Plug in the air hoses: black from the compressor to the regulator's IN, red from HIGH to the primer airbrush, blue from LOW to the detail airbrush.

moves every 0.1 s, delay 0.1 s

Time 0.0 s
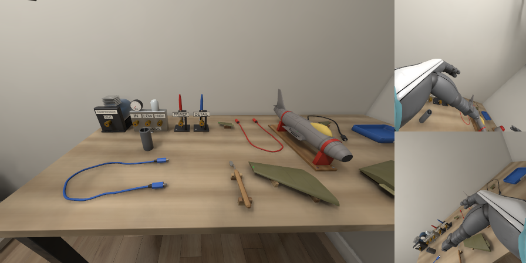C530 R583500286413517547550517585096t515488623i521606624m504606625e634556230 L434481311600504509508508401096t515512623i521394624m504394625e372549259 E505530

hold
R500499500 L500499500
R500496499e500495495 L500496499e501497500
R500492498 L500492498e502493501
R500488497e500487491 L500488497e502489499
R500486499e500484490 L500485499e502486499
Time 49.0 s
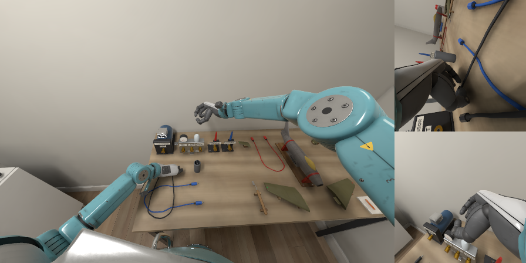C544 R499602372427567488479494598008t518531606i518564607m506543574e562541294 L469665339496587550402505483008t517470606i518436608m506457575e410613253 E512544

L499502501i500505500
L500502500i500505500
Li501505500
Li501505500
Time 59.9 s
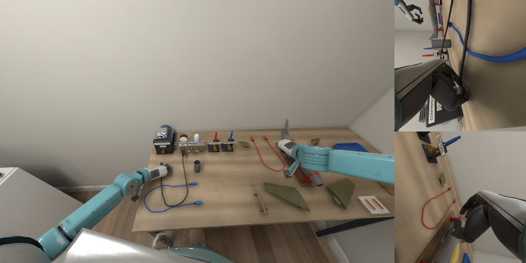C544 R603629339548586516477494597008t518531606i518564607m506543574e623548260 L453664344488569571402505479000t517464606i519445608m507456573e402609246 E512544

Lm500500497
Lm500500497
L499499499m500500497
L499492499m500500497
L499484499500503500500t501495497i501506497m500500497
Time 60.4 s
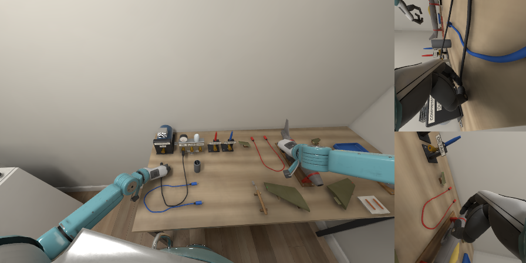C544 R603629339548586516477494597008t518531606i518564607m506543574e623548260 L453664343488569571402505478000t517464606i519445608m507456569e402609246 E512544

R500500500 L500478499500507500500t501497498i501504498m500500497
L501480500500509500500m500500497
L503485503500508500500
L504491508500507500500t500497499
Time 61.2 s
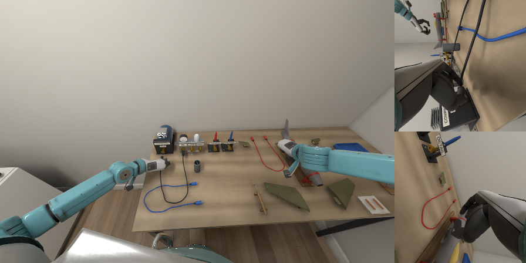C544 R603629339548586516477494597008t518531606i518564607m506543574e623548260 L454654349500569572400505495000t517465606i519446608m507456565e392599260 E512544

L500500504m500500501
hold
hold
hold
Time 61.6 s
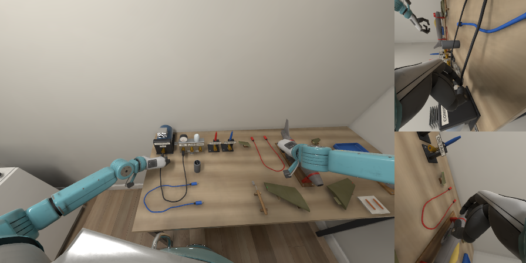C544 R603629339548586516477494597008t518531606i518564607m506543574e623548260 L454655350500569572400505495000t517465606i519446608m507456566e392598261 E512544

hold
hold
L501500500
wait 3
L501499502499501500500
L501499505498502500500
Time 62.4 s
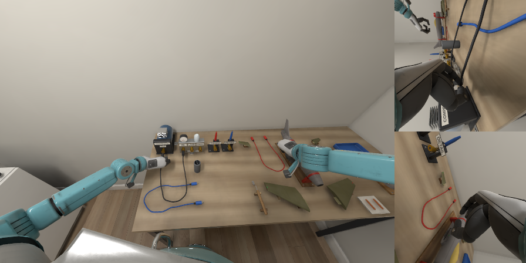C544 R603629339548586516477494597008t518531606i518564607m506543574e623548260 L455654351500570572400505495000t517465606i519446608m507456566e392598261 E512544

L500499506
L499500505
L499500505
L499500506
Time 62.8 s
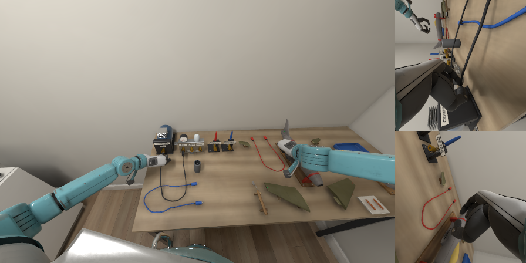C544 R603629339548586516477494597008t518531606i518564607m506543574e623548260 L455654353501571571400505496000t517465606i519446608m507456566e392597264 E512544

L499499505
Lt500496498
Lt500495498i500505498m500500499
Lm500499498
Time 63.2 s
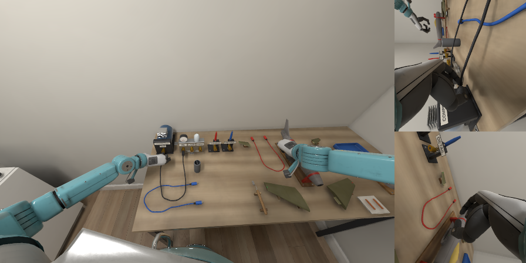C544 R603629339548586516477494597008t518531606i518564607m506543574e623548260 L455654353501571570400505497000t518465606i519446608m507456566e392597265 E512544

Lt500494498i501506497
Lt500493497i501507496m500499498
L499499504500502500500t501489495i502510494m499500500e501498503
L498498507500505500500t501484491i503515490e499494509
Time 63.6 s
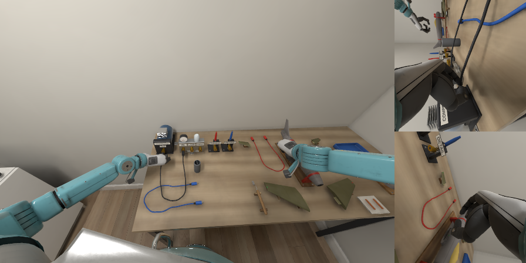C544 R603629339548586516477494597008t518531606i518564607m506543574e623548260 L454655353502571570400505498000t518464606i519446608m507455563e392597265 E512544

L497498510501506500500e498492513
L497498511501505500500m500500499e499494512
L497497513501505500500t501485492e503497510
L499497514501505500500e505501508
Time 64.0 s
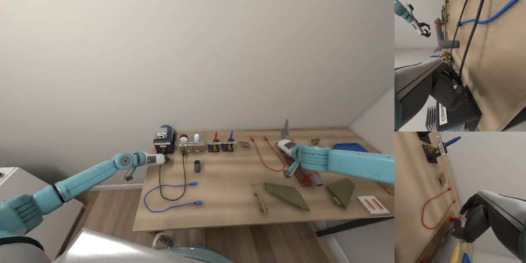C544 R603629340548586516477494597008t518531606i518564607m506543574e623548260 L454655355508572569400505506000t519463605i520447607m506455563e392595269 E512544

L499496515502505500500e507502508
L498495517502504500500
L498494517502503499500
hold
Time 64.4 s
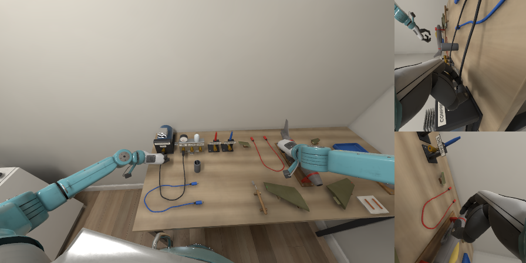C544 R603629340548586516477494597008t518531606i518564607m506543574e623548261 L454656357513571569401505513000t520462604i520447606m506455563e393596271 E512544

L500495512
L501497505
L502498501
L503498498
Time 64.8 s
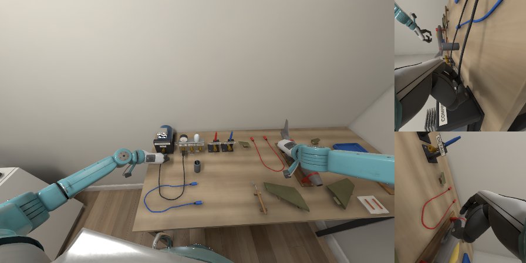C544 R603629340548586516477494597008t518531606i518564607m506543574e623548260 L454655356513571570401505513000t520462604i520447607m506455563e393596270 E512544

L503499497
hold
L501500498
hold
hold
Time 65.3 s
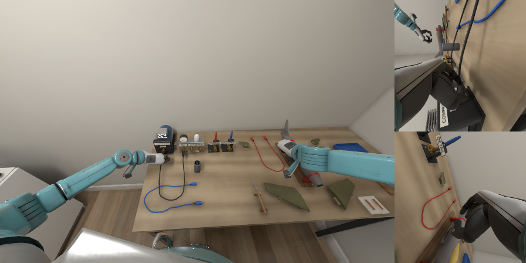C544 R603629339548586516477494597008t518531606i518564607m506543574e623548260 L455655355513570570401505513000t520462605i519447608m506455563e392596269 E512544

R503512500499501502500 L501500497t500487494i502512492m500500501
R506526500499502503500 Lt499495498i501504496m500501505
R509539501499503506500 L501500496t498504501i499493499m500502508
R511544501499504508500 L501498495t498507501i498490500m500500506
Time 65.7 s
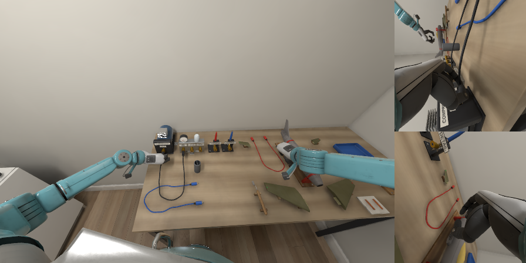C544 R605641340543589513481495598008t518531606i518564607m506543574e622554261 L455655354513571570401505513000t518464606i519444607m506457569e392595269 E512544

R511543501499504508500 L501490493499500500500t498508501i498490500m500500506
R510538500499503506500e492521505 L501482492499498500500i499494501m500500505
R507529501 L503477490498497500500t500502500i500498500m500501503
R506521501500501501500 L506475487498497500500m500500502
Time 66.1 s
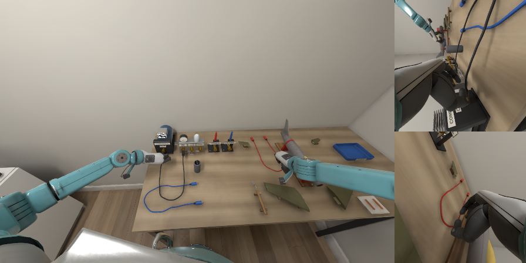C544 R609656340537592510485495599008t518531606i518564607m506543574e619563262 L456647351511572569401505510009t517470607i518436608m506457574e387590268 E512544

R503511500 L511470481497496500500i500501500
L517467474495494500500
L519467472495493500500
L518468474495493500500
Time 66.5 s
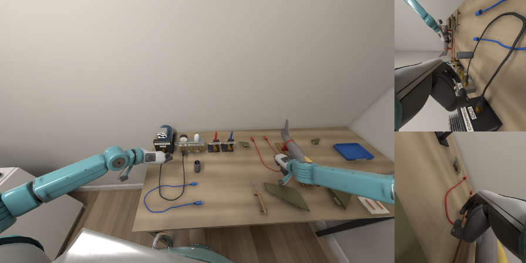C544 R609658340537593510486495599008t518531606i518564607m506543574e618565263 L461636342506575565400505503009t518470606i518436608m506457574e384587265 E512544

L516472477496494500500
L515476480497495500500
L512481484498497500500
L509486488
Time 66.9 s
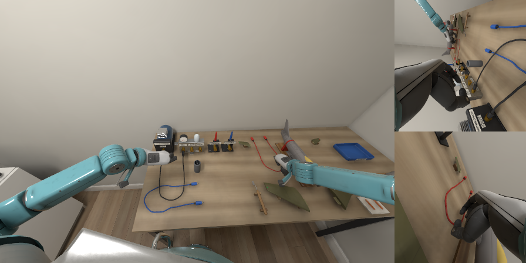C544 R609658340537592510486495599008t518531606i518564607m506543574e618565263 L467625333501578562400505495009t518470606i518436608m506457575e385591262 E512544

L504493494499499499500
L502498498
hold
L500500500
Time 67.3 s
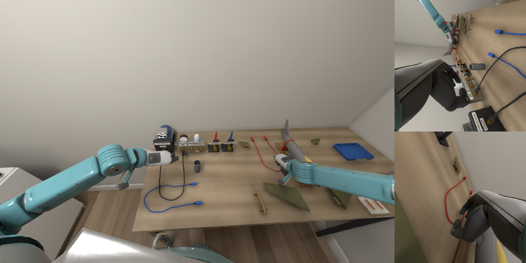C544 R609658340537592510486495599008t518531606i518564607m506543574e618565263 L468623331501579562400506494009t518470606i518436608m506457575e386591262 E512544

hold
R501502500
R503506501
R503510501
R503511500
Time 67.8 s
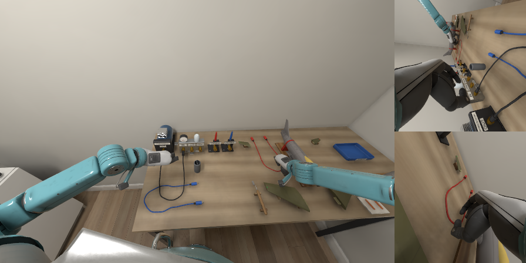C544 R610660340537592510486495599008t518531606i518564607m506543574e618566263 L468623331501579562400506494009t518470606i518436608m506457575e386591262 E512544

R503511500
R502510500
R501510500
R501508501
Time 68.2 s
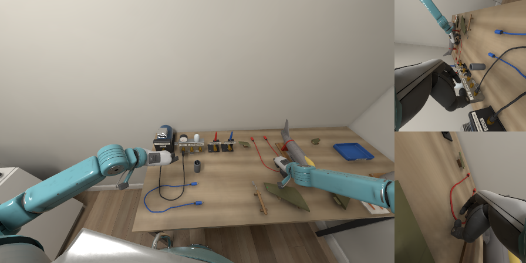C544 R611664340537592510486495599008t518531606i518564607m506543574e616570263 L468623331501579562400506494009t518470606i518436608m506457575e386591262 E512544

R501506500t500505500i500495500
hold
R500503500
Ri501495500
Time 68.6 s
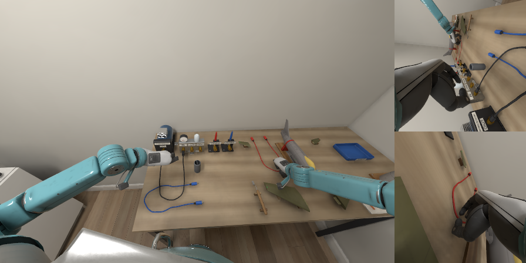C544 R612665341537592510486494599001t517535606i518560607m506543574e616571263 L468623331501579562400506495009t518470606i518436608m506457575e386591262 E512544

R500502500
Rt501501501i501496501
Rt500502500i500496500
Ri500496500
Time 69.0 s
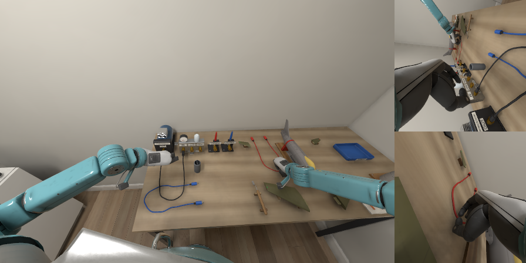C544 R612665341537592511486494599000t517536606i519556608m506543574e616571263 L468623331501579562400506495009t518470606i518436608m506457575e386591262 E512544

Rt500503500i500495500
hold
Rt501503500i501496500
Rt501504500i501496499
R500502499
R500494499t501503498i500497498
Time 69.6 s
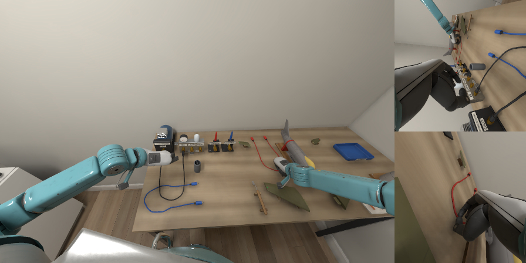C544 R611665341537592511486494599000t517539607i520553608m506543574e616571263 L468623331501579562400506495009t518470606i518436608m506457575e386591262 E512544

R500482502t501509495i501491495m500500497
R500464510500500499500t502514491i502486491e507473504
R498452515500500498500t501510494i501490494m500500497e506465507
R497446521t501508495i500492495m500500497e502463510
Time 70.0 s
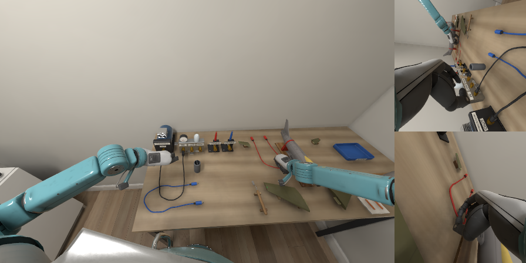C544 R611655343537592511485494599000t518539607i521552609m506543572e618561264 L468623331501579562400506495009t518470606i518436608m506457575e385591262 E512544

R497446526500501498500m500500497e500470509 Le502503499
R497447531500501498500m500500497
R496450535500501498500m500500497
R495452540500501497500m500500497
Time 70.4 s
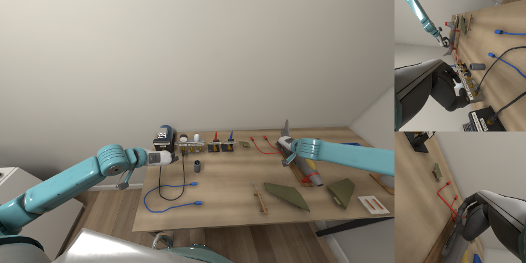C544 R610632354540591510486495599000t518538607i522552609m506543568e616549269 L468623331501579562400506495009t518470606i518436608m506457575e386592261 E512544

R494456543m500500497
R495457543501500498500t500509495m500500497
R496456540501500498500
R496454532501501497500t500510494i499491494m500501498e475485518
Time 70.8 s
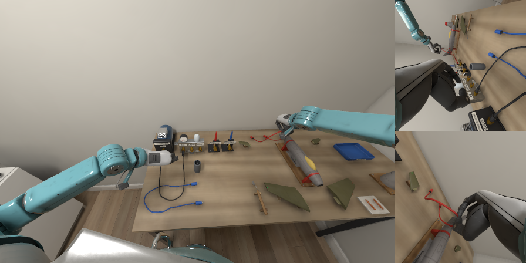C544 R608613372543590511487495599000t518538607i522552609m506544565e606542279 L468623331501579562400506494009t518470606i518436608m506457575e386592261 E512544

R496452524t501512493i500489493e479481514
R498453515t501511494i500490494
R500457507500500499500t501508495i500492495m500501499
R501464503t502509495
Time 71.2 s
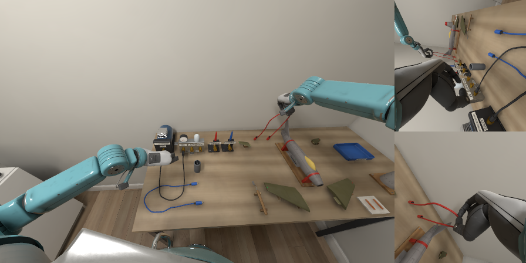C544 R607594381545589511488494599000t517539607i519552609m506544563e600535282 L468623331501579561400506494009t518470606i518436608m506457575e386592261 E512544

R500474501500500499500
R500486500
hold
hold
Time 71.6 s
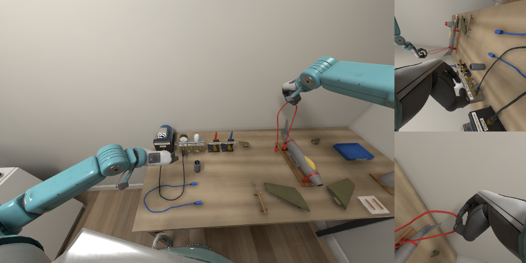C544 R607584381546588511487495599000t517538607i519552609m506545562e600532282 L468623331501579562400506495009t518470606i518436608m506457575e386592261 E512544

hold
hold
hold
hold
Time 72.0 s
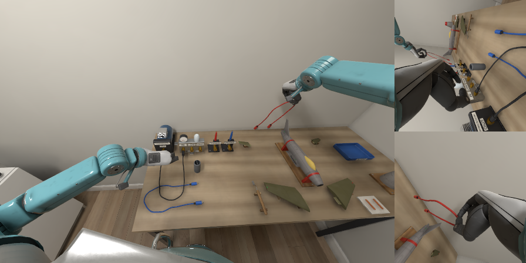C544 R607585381546588511487495599000t517538607i519552609m506545562e600532282 L468623331501579562400506495009t518470606i518436608m506457575e386592261 E512544

hold
hold
hold
hold
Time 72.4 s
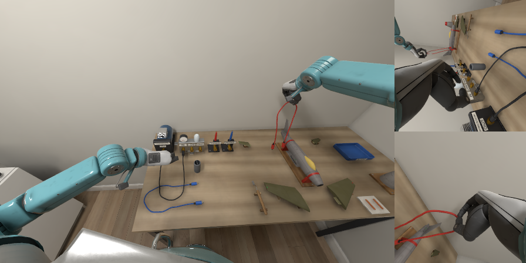C544 R607585381546588511487495599000t517538607i519552609m506545562e600532282 L468623331501579562400506495009t518470606i518436608m506457575e386592261 E512544

hold
hold
hold
hold
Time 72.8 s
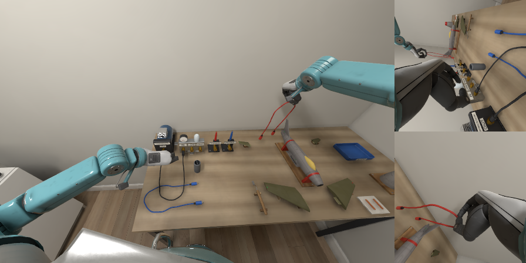C544 R607585381546588511487495599000t517538607i519552609m506545562e600532282 L468623331501579562400506495009t518470606i518436608m506457575e386592261 E512544

R493499495
R485499490500501501500
R479499487
R474499485500501501500
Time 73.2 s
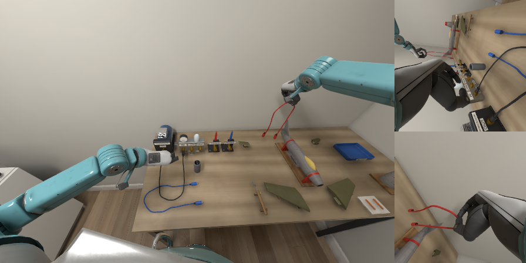C544 R603584379546588510488494599000t517538607i519552609m506545562e601529280 L468623331501579562400506495009t518470606i518436608m506457575e386592261 E512544

R470499482500501502500e502485495
R466499480500502502500i502491494
R458499478499502503500t502511493i502490493
R451500476499502503500t502510494i502491494
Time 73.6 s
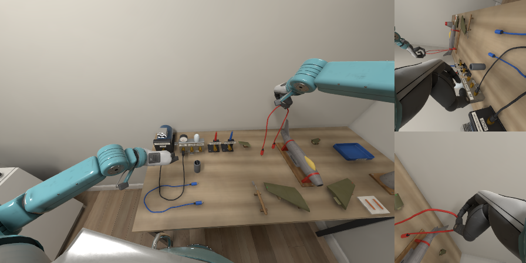C544 R590585371544589510491494599000t517538607i519552609m506545562e601524278 L468623331501579562400506495009t518470606i518436608m506457575e386592261 E512544

R447500476499502503500t502511493i502490493
R445503477499502503500t502513492i502488492e484492507
R445506480499502504500t503514491i503487491e479493510
R449510482499503504500t502516490i502486489e477498512
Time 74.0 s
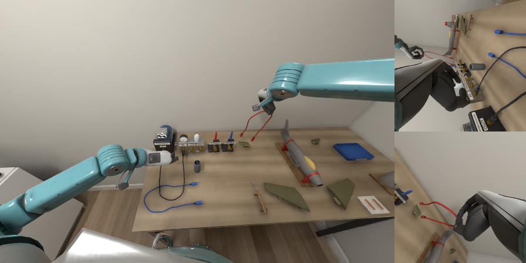C544 R567585361540591508493494600000t517539607i520552609m506545562e595520281 L468623331501579562400506494009t518470606i518436608m506457575e386592261 E512544

R456514485t503517489i503485488e479504512
R462516488500502502500e479506512
R468513491500501503500e480503510
R472510493t503513492i503488492e483504508
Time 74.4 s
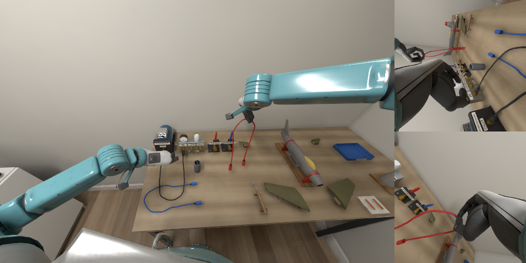C544 R549591355536593507497494600000t517539607i519552609m506545562e587522285 L468623331501579562400506494009t518470606i518436608m506457575e386592261 E512544

R478510495499501502500t502509495i502492495
R484513497
R491522493
R496531485e506523504
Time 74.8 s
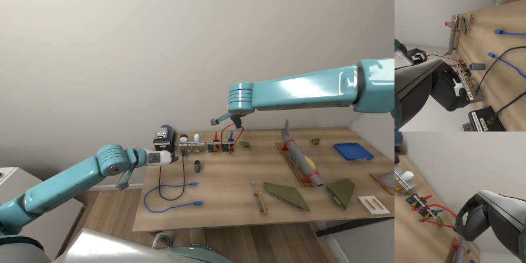C544 R541596353534594505498495600000t517538607i519552609m506545562e582525288 L468623331501579562400506494009t518470606i518436608m506457575e386592261 E512544

R500532470
R503530456
R503529448
R503529447i502491494e510512498
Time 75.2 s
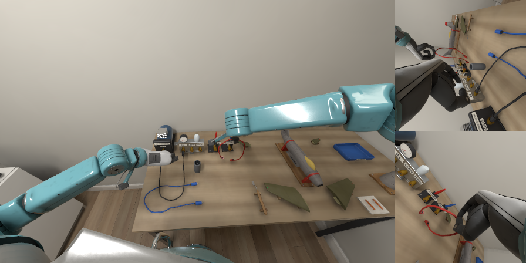C544 R541609339534594506498495600000t517538607i519552609m506545562e588533288 L468623331501579562400506495009t518470606i518436608m506457575e386592261 E512544

R503533449t502511493i502490493e503516501
R503537451t502510494i502491494e501522502
R502542454t502511493i502490493e497532503
R502542458t501509495i501492495e493534503
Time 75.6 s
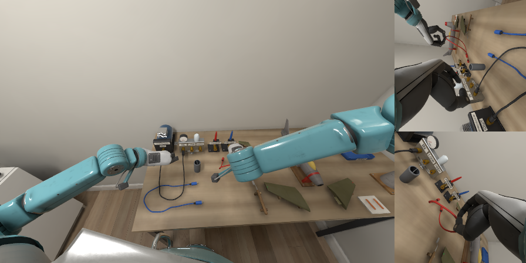C544 R542626315534594506498494600000t517539607i519552609m506545562e588543288 L468623331501579562400506495009t518470606i518436608m506457575e386592261 E512544

R502547459e497548499
R502547462e499552495
R502548466500500500500e500554489
R501548471e500553485
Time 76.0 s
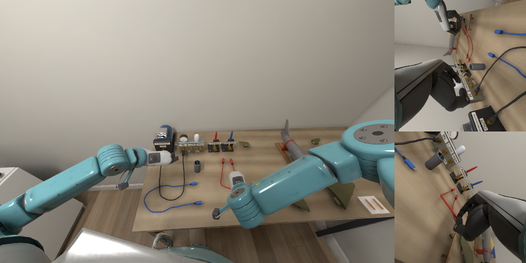C544 R543643301534594506498495600000t517538607i519552609m506545562e587563287 L468623331501579562400506495009t518470606i518436608m506457575e386592261 E512544

R501544478e503549481
R501539484e505543479
R501530491e506533480
R501521496e505524483
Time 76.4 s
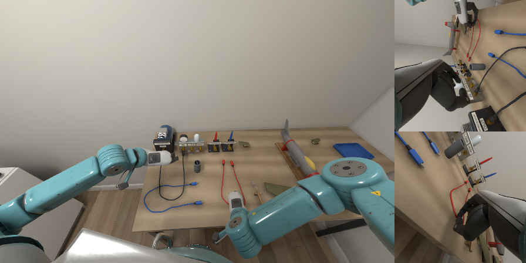C544 R543662292535594506498495600000t517538607i519552609m506545562e589581278 L468623331501579561400506495009t518470606i518436608m506457575e386592261 E512544

R500511499t501503497i500499497m500500502e505514488
R500503499t500492499i498511499m500499506e504508492
Rt500486500i498518499m500497508e505505493
R500499498t500484501i498518500m500499508
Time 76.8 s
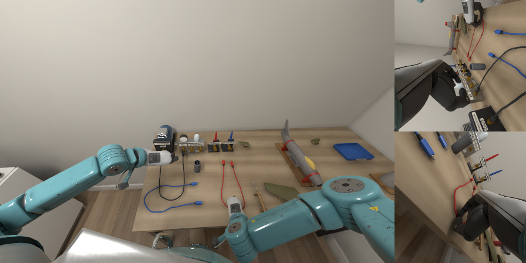C544 R543664292535594506498495600004t517533606i518561608m506544568e591585274 L468623331501579562400506495009t518470606i518436608m506457575e386592261 E512544

R500498497t500489502
R500495497t500495500m500501504
R500490498
R500484499
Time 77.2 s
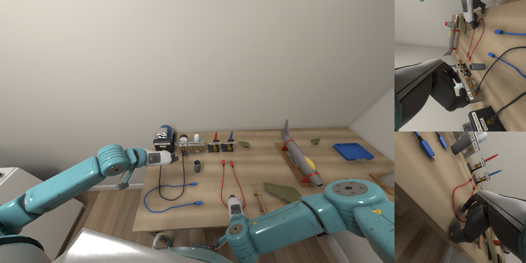C544 R543663290534594506498495600020t517522607i517572607m506544573e592585274 L468623331501579562400506495009t518470606i518436608m506457575e386592261 E512544

R500478500
R500474500t500503499i500498500
R500474500t500502499
R500479500t500507498i501494498m500500498
